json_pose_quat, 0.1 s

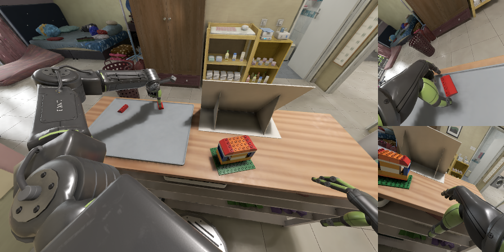R 391 -241 72, 15 39 -91, 91 31 28, 96, tips 15 -12 123, 21 106 124, 4 106 125, -13 107 122, -28 104 102. L 518 547 52, 1 0 -100, -64 -77 -1, 51, tips 15 -2 124, 15 -92 125, 6 -43 74, -10 -41 66, -21 -39 60. Base. Head 33 47. Camera 87 44 509, 57 38 -73, 55 -84 0
{"right": {"position": [0.391, -0.241, 0.072], "rotation": [0.046, -0.549, -0.808, -0.207], "gripper": 0.096, "thumb": [0.015, -0.012, 0.123], "index": [0.021, 0.106, 0.124], "middle": [0.004, 0.106, 0.125], "ring": [-0.013, 0.107, 0.122], "little": [-0.028, 0.104, 0.102]}, "left": {"position": [0.518, 0.547, 0.052], "rotation": [0.003, -0.941, 0.339, -0.002], "gripper": 0.051, "thumb": [0.015, -0.002, 0.124], "index": [0.015, -0.092, 0.125], "middle": [0.006, -0.043, 0.074], "ring": [-0.010, -0.041, 0.066], "little": [-0.021, -0.039, 0.060]}, "base": [0.000, 0.000, 0.000], "head": [0.582, 0.819]}

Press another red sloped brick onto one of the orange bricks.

{"right": {"position": [0.391, -0.240, 0.072]}, "left": {"position": [0.519, 0.547, 0.036], "little": [-0.022, -0.039, 0.059]}}
